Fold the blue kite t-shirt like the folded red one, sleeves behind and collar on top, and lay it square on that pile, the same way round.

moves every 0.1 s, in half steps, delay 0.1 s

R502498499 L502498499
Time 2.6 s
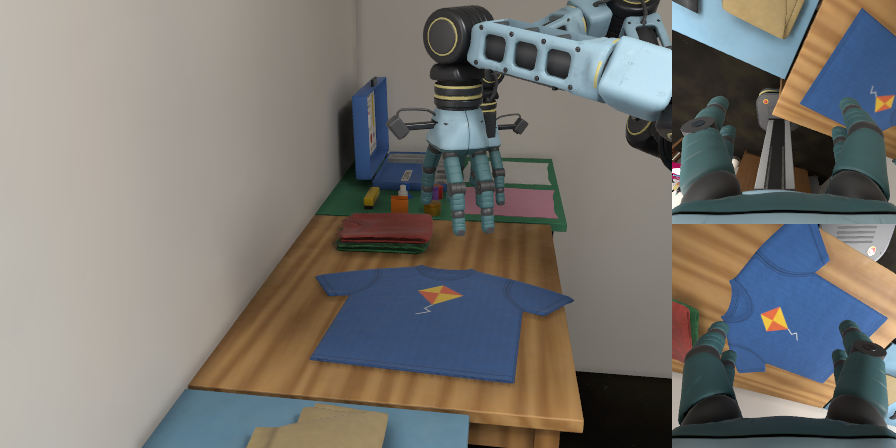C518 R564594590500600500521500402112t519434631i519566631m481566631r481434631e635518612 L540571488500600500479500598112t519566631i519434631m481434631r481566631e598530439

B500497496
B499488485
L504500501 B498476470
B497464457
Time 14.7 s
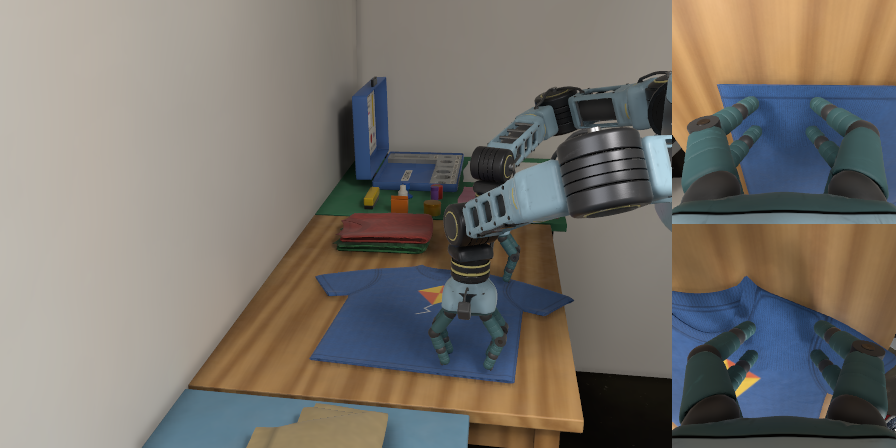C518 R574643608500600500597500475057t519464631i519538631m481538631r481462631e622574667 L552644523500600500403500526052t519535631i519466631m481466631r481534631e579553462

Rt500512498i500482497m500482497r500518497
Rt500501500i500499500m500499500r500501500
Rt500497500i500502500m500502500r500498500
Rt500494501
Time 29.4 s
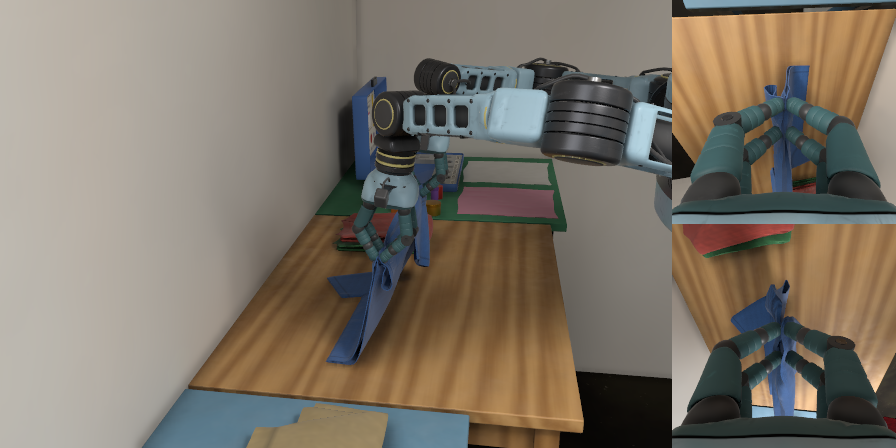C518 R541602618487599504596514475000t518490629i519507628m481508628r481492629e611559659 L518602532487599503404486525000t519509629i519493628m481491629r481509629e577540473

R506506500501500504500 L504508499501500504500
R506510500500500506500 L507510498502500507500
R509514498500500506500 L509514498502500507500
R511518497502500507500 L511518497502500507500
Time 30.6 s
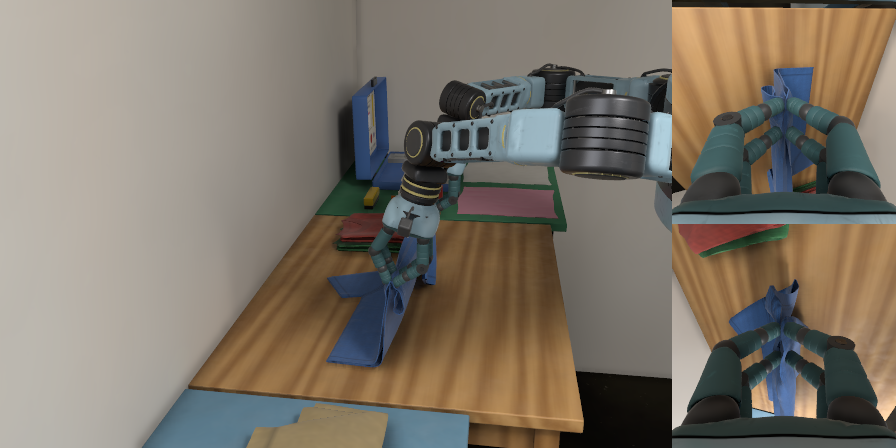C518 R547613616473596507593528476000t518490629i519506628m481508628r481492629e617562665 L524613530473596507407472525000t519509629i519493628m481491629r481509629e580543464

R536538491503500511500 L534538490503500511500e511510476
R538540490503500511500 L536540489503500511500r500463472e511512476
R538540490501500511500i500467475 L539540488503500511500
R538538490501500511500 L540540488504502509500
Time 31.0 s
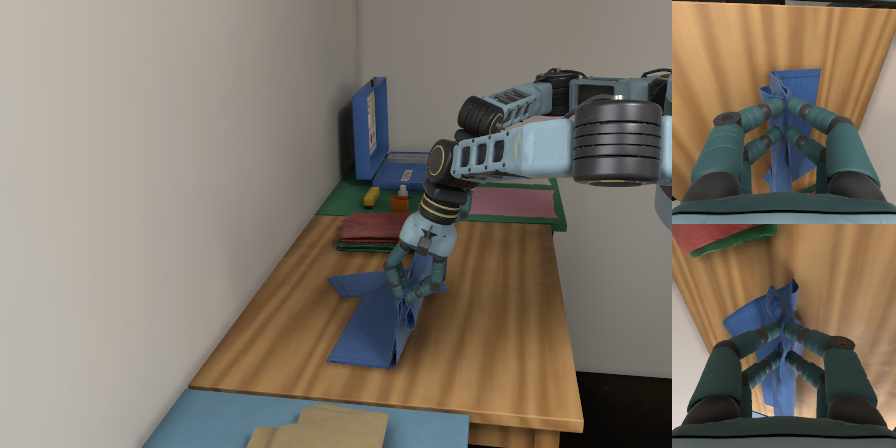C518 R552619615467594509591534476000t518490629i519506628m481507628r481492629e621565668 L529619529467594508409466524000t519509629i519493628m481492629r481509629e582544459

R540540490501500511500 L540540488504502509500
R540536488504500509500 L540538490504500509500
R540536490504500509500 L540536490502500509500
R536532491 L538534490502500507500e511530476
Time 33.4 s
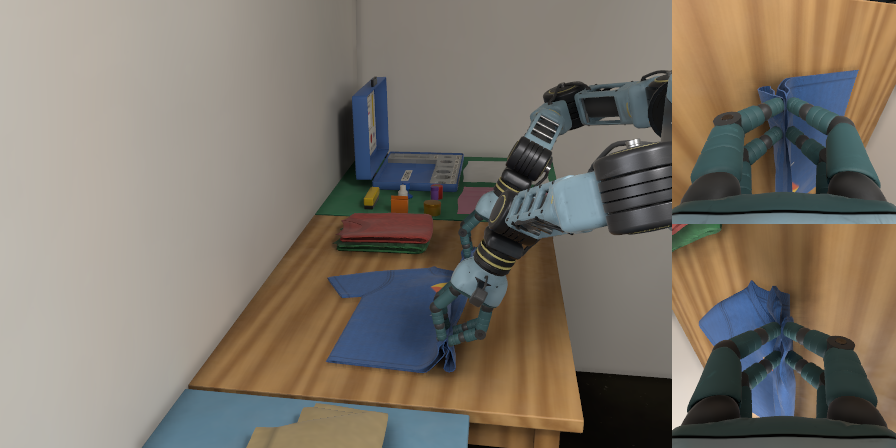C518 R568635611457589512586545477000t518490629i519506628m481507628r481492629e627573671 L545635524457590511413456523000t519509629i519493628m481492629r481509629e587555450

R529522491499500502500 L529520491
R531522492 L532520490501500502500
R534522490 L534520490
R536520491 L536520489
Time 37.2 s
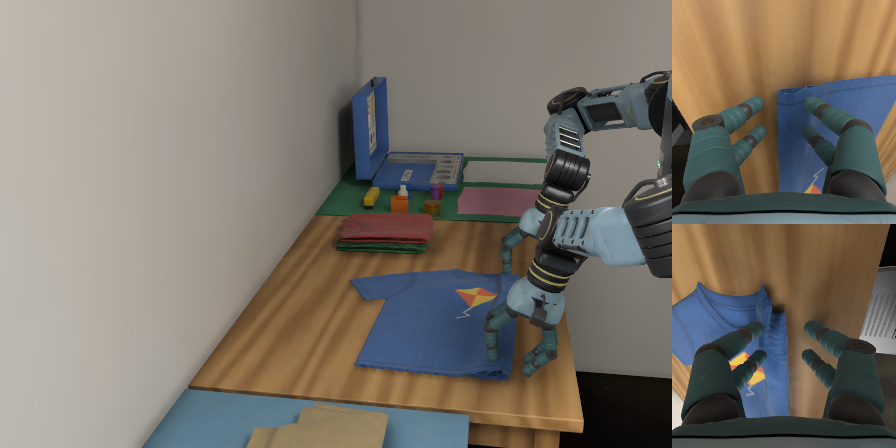C518 R591641605470595508592531475042t518471631i519529631m481529631r481471631e630576672 L568641518470595508408469524042t519529631i519471631m481471631r481529631e594562443

R506472500495500482500 L507472498495500482500t500501500
R499464502495500482500 L500464500495500482500
R493456502495500482500 L493456502495500482500e489472511
R489450503495500482500 L488450505495500482500
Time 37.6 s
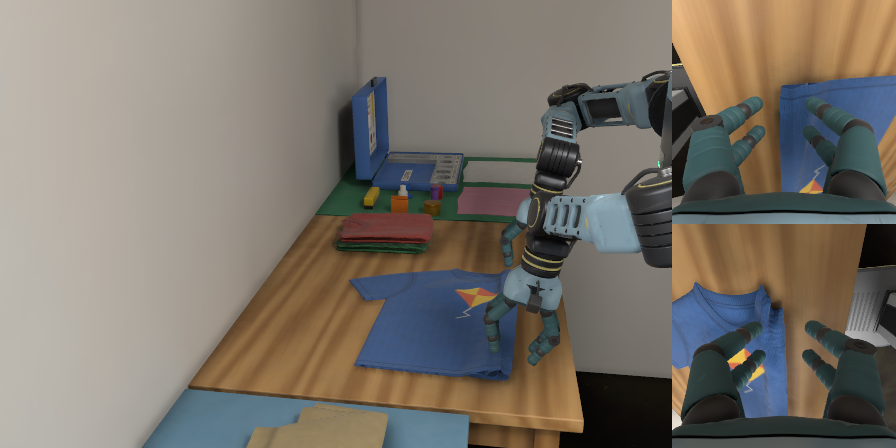C518 R591635605481598505595519474044t518470631i519530631m481530631r481470631e630573672 L568635518481598505405481525044t519530631i519470631m481470631r481530631e593559444

R484448504495500482500 L484448506495500482500
R471448509496500484500 L473448509496500484500
R458450511497500487500 L460450512497500487500
R448452515497500489500 L448452515497500487500
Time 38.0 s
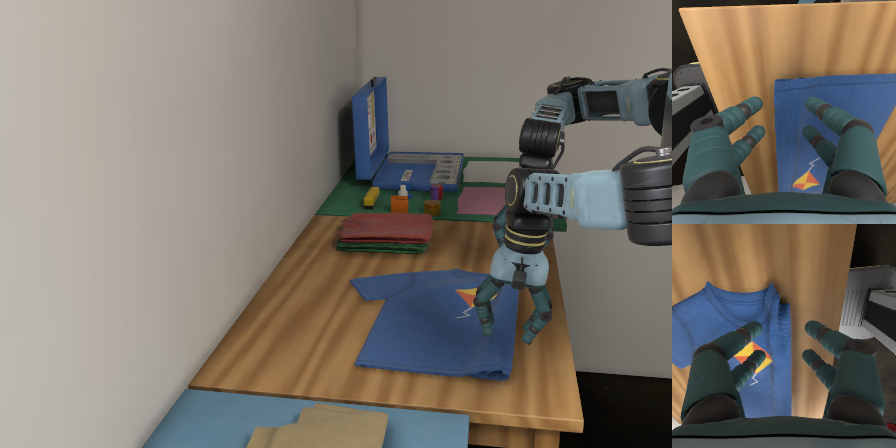C518 R587627606491600503596510474044t518470631i519530631m481530631r481470631e628569672 L564627519490600502404490525044t519530631i519470631m481470631r481530631e590554447

R444454516497500489500 L441454517497500489500
R438464516496500491500 L437464518498500491500
R433476519 L434474522498500493500
R430484521499500496500 L430482521
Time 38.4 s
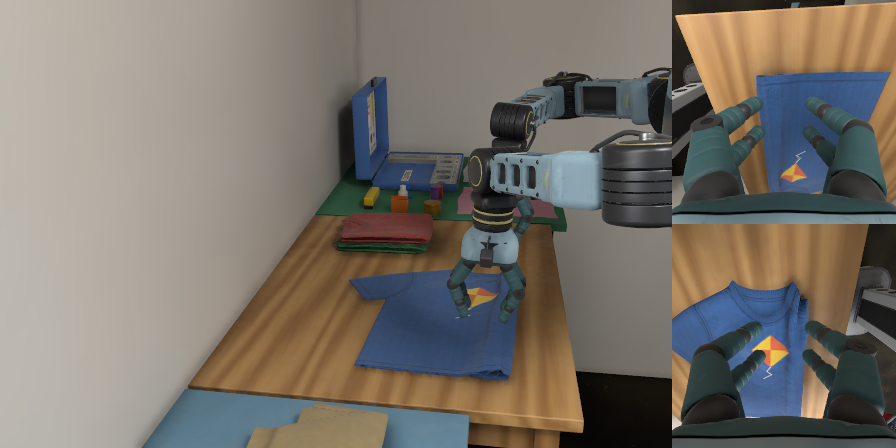C518 R577621608497600501596503474044t518470631i519530631m481530631r481470631e624567670 L554621522497600501403497525044t519530631i519470631m481470631r481530631e586552452

R428488520499500498500 L428486522499500498500e469488546
R428488520499500498500e468494479 L428488520501500498500
R428490520499500498500e465488476 L428490520501500498500
R435496520e469492477 L433496519
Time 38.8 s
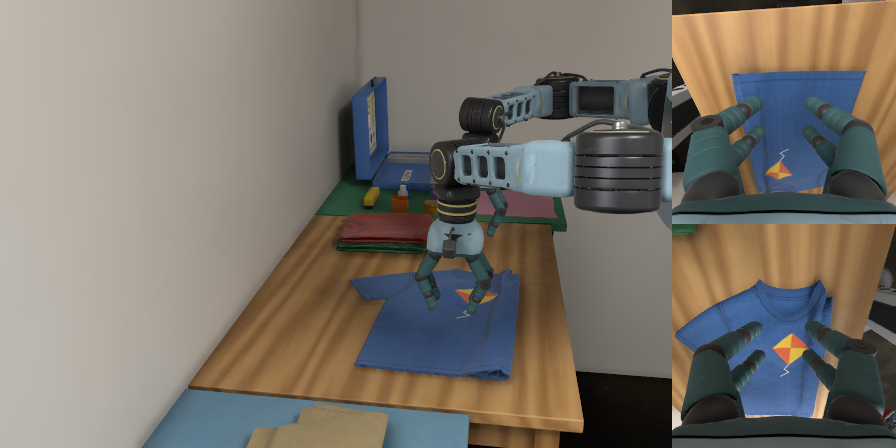C518 R565619611499600500597501474044t518470631i519530631m481530631r481470631e619566666 L542619525499600500403499525044t519530631i519470631m481470631r481530631e580550460

R439504519 L437504518
R441510517 L441510517
R444514516 L446514516
R453516514 L453516512499500502500
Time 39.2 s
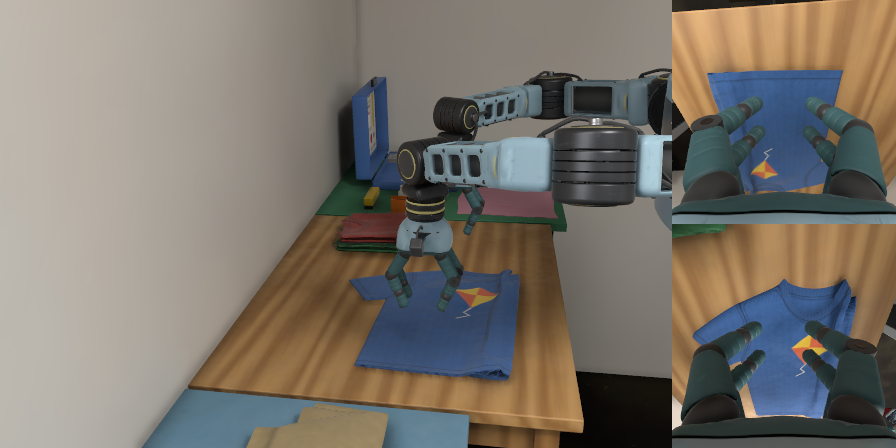C518 R555620614500600500596500474044t518470631i519530631m481530631r481470631e614566663 L532620528500600500403500525044t519530631i519470631m481470631r481530631e576551467

R464516511 L464518509
R479512507 L478514506
hold
hold
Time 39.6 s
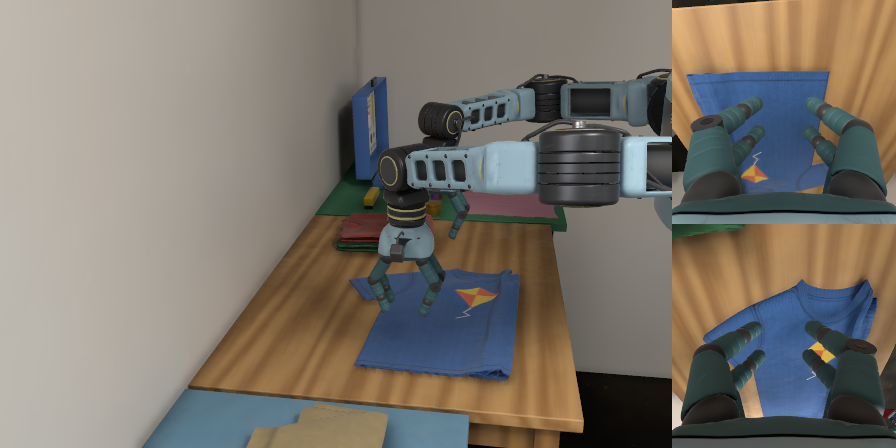C518 R550623616500600500597500474044t518470631i519530631m481530631r481470631e612567661 L527623529500600500403500525044t519530631i519470631m481470631r481530631e574553470

hold
hold
R501504498 L502504499r500499500
R501510498 L502508499
R499520498 L501518498
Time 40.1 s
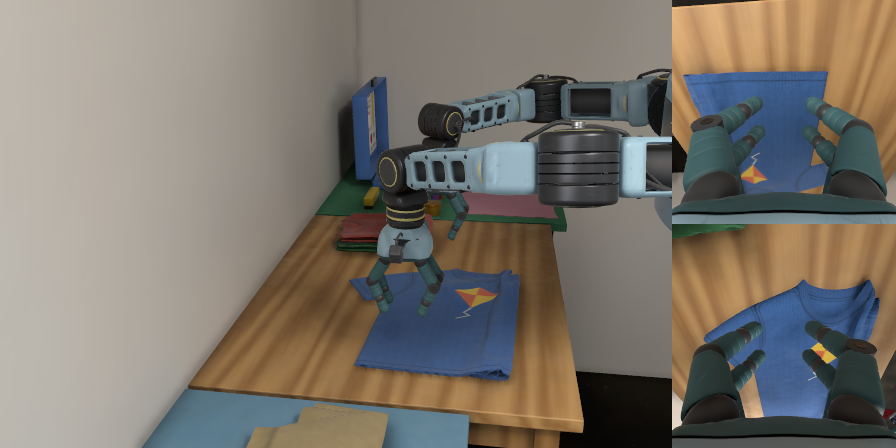C518 R550623616499600500596501474044t518470631i519530631m481530631r481470631e612567660 L527623529499600500403499526044t519530631i519470631m481470631r481530631e574553471

R499528498t500501500i500498500m500498500r500501500 L500528500t500499500i500502500m500502500r500498500
R497536497i500499500m500499500 L500538500i500501500m500501500r500499500
R497544497 L498544501i500502500m500502500r500498500
R497550497 L498548499i500501500m500501500r500500499
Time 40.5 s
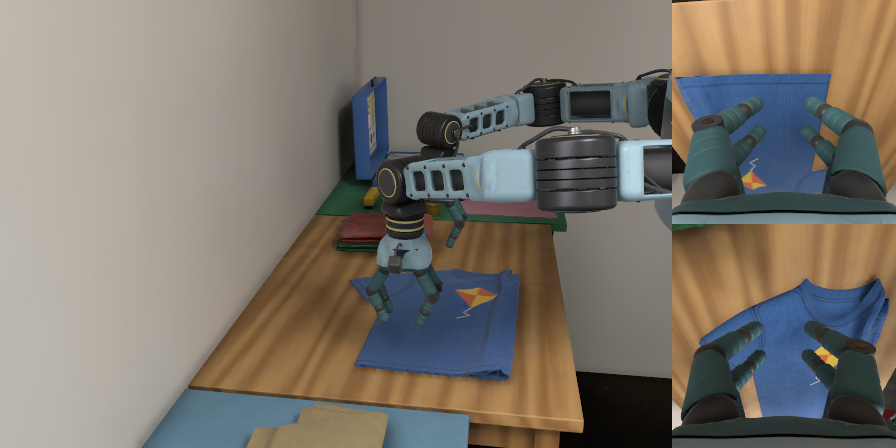C518 R549629615500600500596500474042t518471631i519529631m481529631r481471631e612569660 L526629529499600500403499525042t519529631i519471631m481471631r481529631e574556471

R497552497t500501500i500498500m500498500r500501500 L498550499
R497552497i500499500m500500499 L498552499500500500500
R497550497i500500499m500500499 L498550499
R499546498i500501500m500501500 L500546500
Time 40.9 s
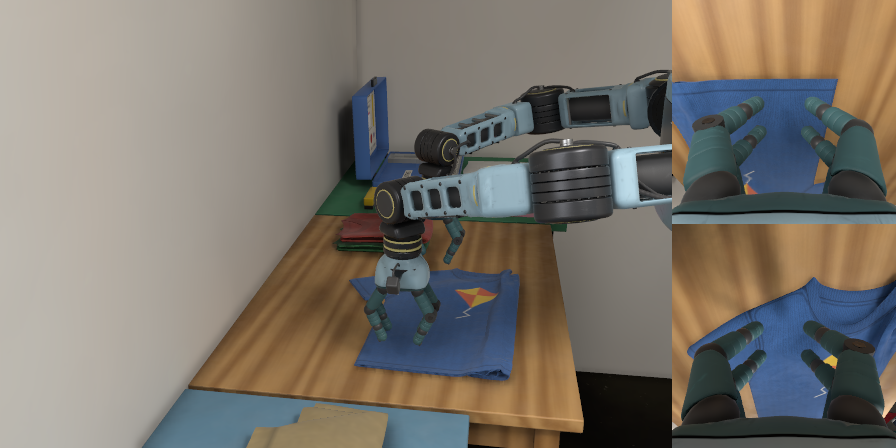C518 R548638615500600500596500474040t518471631i519528631m481528631r481471631e611573658 L526638530500600500403500526041t519529631i519472631m481471631r481529631e573560473

R499540498t500501500i500499500m500499500r500501500 L500540500t500499500i500502500m500502500r500499500
R500532500i500500501m500500501 L500532500i500501500m500501500
R501522498 L500522500
R501512498 Li500499500
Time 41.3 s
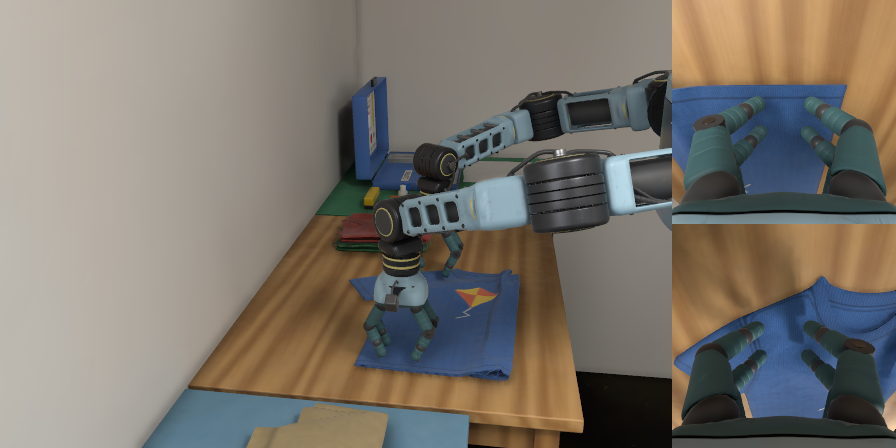C518 R548644615500600500596500474040t518472631i519528631m481528631r481472631e611575657 L525643530500600500403500526040t519528631i519473631m481472631r481528631e573562475

hold
Ri500500499
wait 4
R502502501 L502502501
R502504501 L502504501
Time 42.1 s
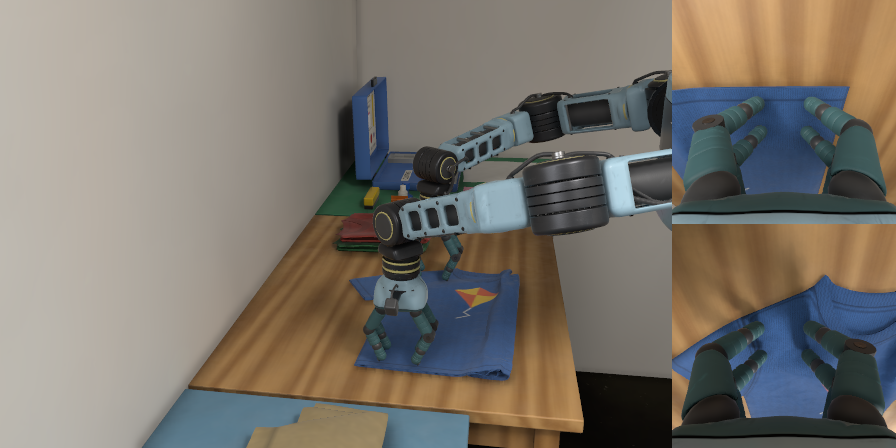C518 R547644614499600500596501474040t518472631i519528631m481528632r481472631e611575657 L525644530500600500403500526040t519528631i519472631m481472631r481528631e573563475

R502506501 L502506501
R502506501 L502506499
R502506499 L502506499
R502506499 L502504499
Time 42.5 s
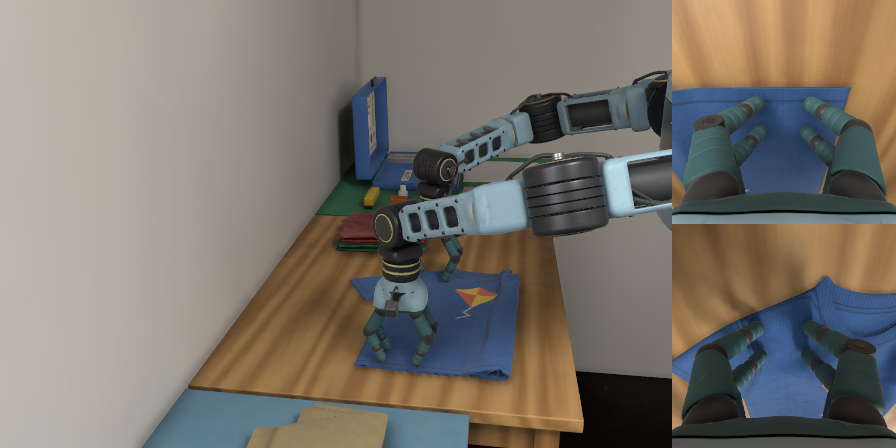C518 R547645615499600500596501474040t518472631i519528631m481528632r481472631e611576656 L525645530500600500403500526040t519528631i519472631m481472631r481528631e573563475

R502506499 L502504501
R502506501 L502506501
R502506501
Rm500500499 Lm500499500
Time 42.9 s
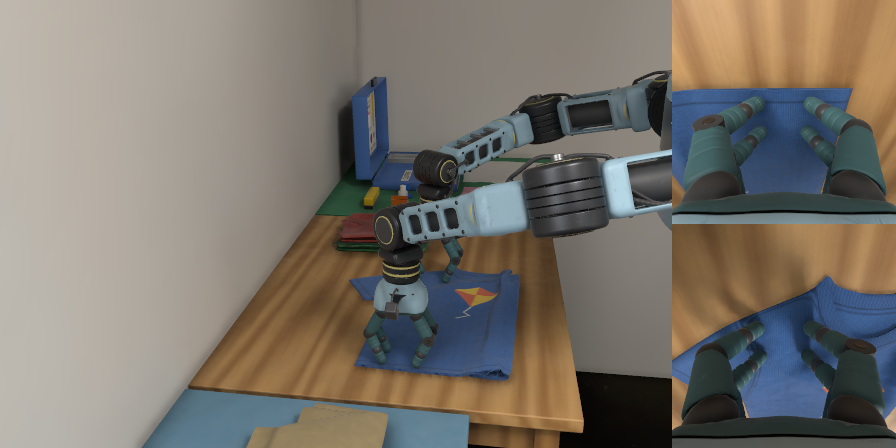C518 R548646614499600500596501474040t518472631i519528631m481528631r481472631e610576656 L525646530500600500403500526040t519528631i519472631m481473631r481528631e572564475

Ri500500501
hold
Lr500500501
hold
Rt501500500m500500501
hold
Ri500501501m500499501
Lm500499500
Ri500499500r500501500 Lt500499500i500501500m500500501r500499500
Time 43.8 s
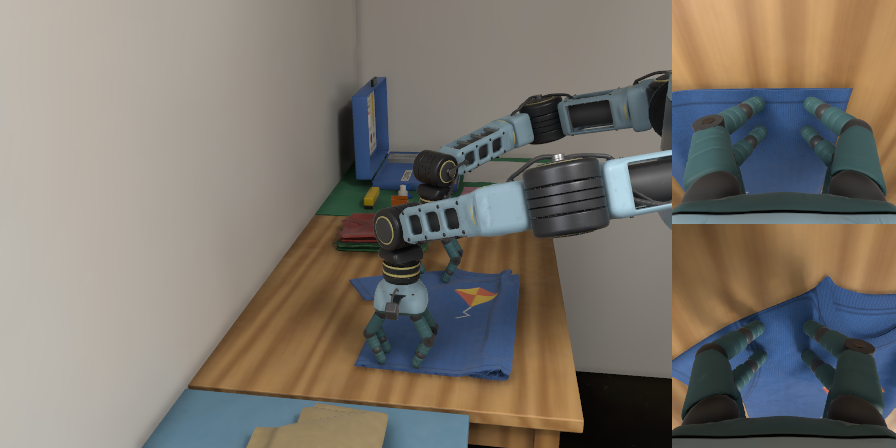C518 R548646614500600500596500474039t519472631i519528631m481528631r481472631e610576656 L525646530499600500403499526040t519528631i519472631m481472631r481528631e572564475

R502504499t499508498i500487497m500487497r500513497 L502504499t500492498i500512497m500512497r500487497
R504504499t499517495i500474491m500474491r500526491 L505504497t500483495i500525492m500525492r500474491
R506504500t500527489i500461481m500461481r500538481 L507504498t500473490i500539482m500539482r500461481
R509502498t500526488i500464479m500463479r500536479 L509502498t500474488i500537479m500537479r500463478
R509500498t500515494i500481490m500480490r500520490 L509500498t500485494i500520490m500522489r500478489
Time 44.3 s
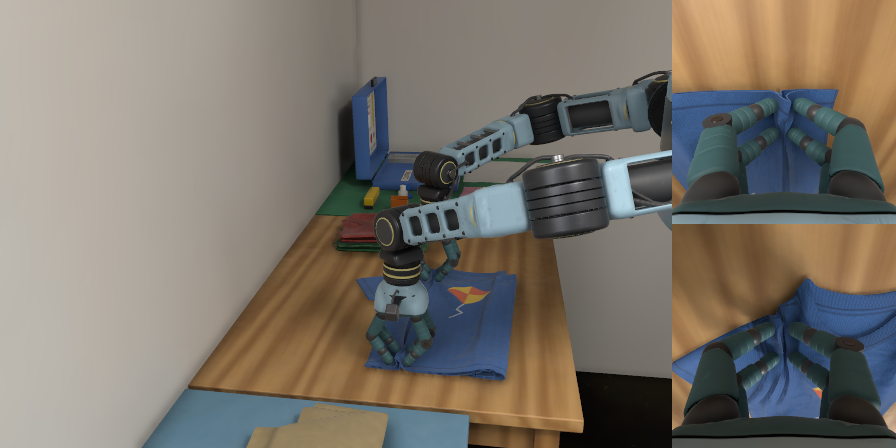C518 R548647614500600500596500474000t519489626i519505624m481506624r481495624e611576657 L526647530500600500403500526000t519511626i519495624m481491626r481508625e573564475

R509502498t500511497i500486494m500487494r500513495 L509500496t500489497i500514494m500518492r500482492
R509504498t500506499i500492498m500493498r500507498 L507502496t500494499i500508498m500512496r500488496
R509504498t500492505i500514507m500514507r500486507 L507506498t500508505i500486507m500490505r500511505
R509504498t500491505i500516507m500516507r500484507 L507508498t500510505i500484507m500488505r500513505
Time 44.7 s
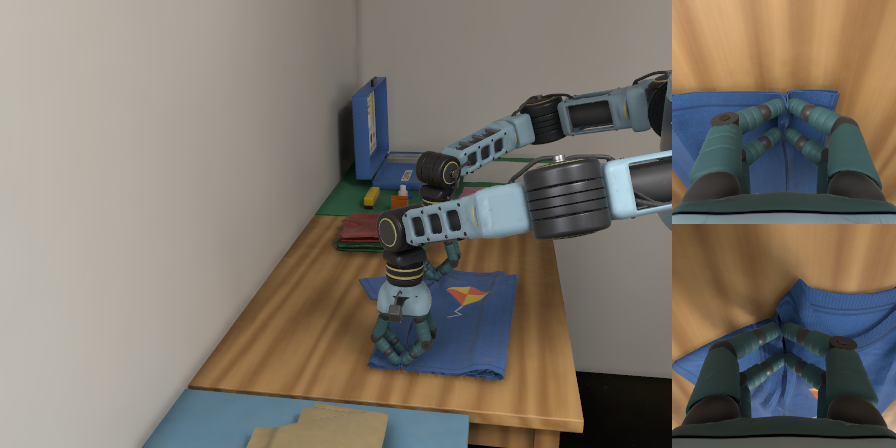C518 R549647614499600500596501474000t518489627i519505626m481506626r481494625e611576657 L527647529499600500403499526000t519511627i519494626m481491627r481508627e573564474

R509504498t500493503i500511505m500510505r500489505 L509506498t500508505m500489505r500512505
R506508500t500502499i500495499m500495499r500502500 L507508498t500507503i500488504m500490503r500510503
R506510500t500510496i500483494m500484494r500516495 L507510498t500502501i500496502m500497501r500503501
R506508500t500519491i500472485m500472485r500528485 L507510498t500491496i500513495m500513495r500486495
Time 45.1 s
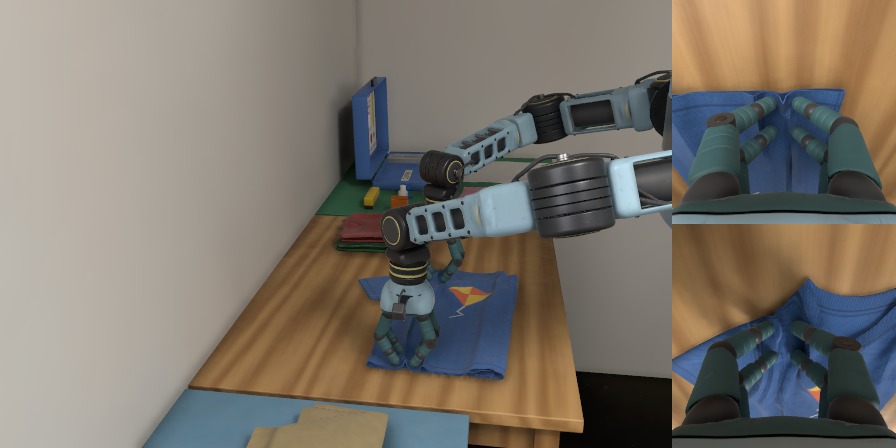C518 R550646614499600500596501474012t518484630i519512630m481512630r481487630e612576657 L528646529499600500403499525017t519516631i519483631m481484631r481517631e573563474

R507504498t500525486i500465475m500465475r500536475 L507508496t500482492i500527487m500527487r500473487
R509504498t500524486i500468475m500466474r500534474 L509506496t500474486i500538476m500537476r500462476
R509504498r500535474 L509502496t500477486i500534475m500534474r500465474
R511504499 L509502496
